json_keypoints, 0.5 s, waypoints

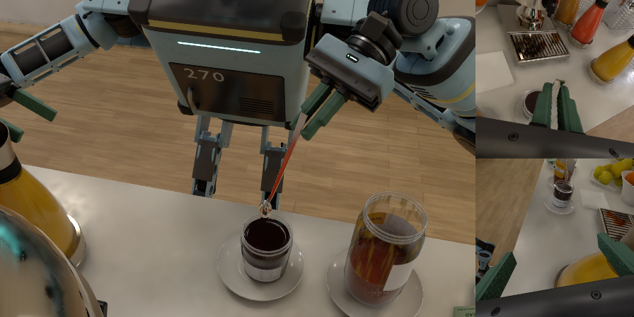R 481 -223 217, 3 88 -48, 90 18 39, 110. L 472 206 281, 66 -50 -55, -53 -84 12, 9. Camera 961 233 665, -72 -17 -68, -24 97 0
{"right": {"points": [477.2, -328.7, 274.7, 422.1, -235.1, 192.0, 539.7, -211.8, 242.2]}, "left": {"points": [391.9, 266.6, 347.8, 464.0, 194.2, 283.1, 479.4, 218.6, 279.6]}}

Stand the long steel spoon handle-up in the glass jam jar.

{"right": {"points": [477.3, -328.6, 274.7, 422.2, -235.0, 192.0, 539.8, -211.7, 242.2]}, "left": {"points": [378.9, 269.6, 336.6, 454.9, 199.1, 275.4, 467.0, 215.0, 275.3]}}
